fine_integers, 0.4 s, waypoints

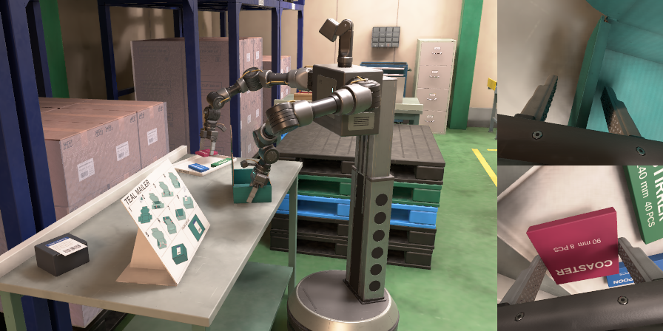R 603 -529 914, 19 9 -98, -44 90 0, 89. L 512 118 878, 40 -6 -91, -14 -99 0, 56. Base. Camera 915 1908 1589, -21 -93 -30, -97 22 -1
60336,-52870,91374,-6580,28574,674,8918,51184,11753,87770,30358,-2157,6469,5645,0,0,0

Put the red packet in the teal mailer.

58413,-49891,92955,-6061,28692,628,8670,51186,11750,87770,30359,-2157,6466,5245,-7,0,-2
